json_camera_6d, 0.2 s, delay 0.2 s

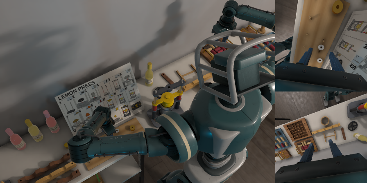R 427 -256 1397, 1 58 81, -89 38 -26, 50. L -156 221 1392, 1 58 81, -62 -63 46, 56. Base. Camera 1321, -1 -58 -81
{"right": {"position": [0.427, -0.256, 1.397], "rotation": [0.456, 0.720, -0.524, -0.890, 0.377, -0.257], "gripper": 0.050}, "left": {"position": [-0.156, 0.221, 1.392], "rotation": [-0.784, 0.508, -0.355, -0.620, -0.634, 0.462], "gripper": 0.056}, "base": [0.000, 0.000, 0.000]}

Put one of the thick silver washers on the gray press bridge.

{"right": {"position": [0.426, -0.256, 1.397], "rotation": [0.457, 0.719, -0.523, -0.889, 0.378, -0.258], "gripper": 0.050}, "left": {"position": [-0.157, 0.235, 1.409], "rotation": [-0.784, 0.509, -0.356, -0.620, -0.633, 0.462], "gripper": 0.040}, "base": [0.000, 0.000, 0.000]}
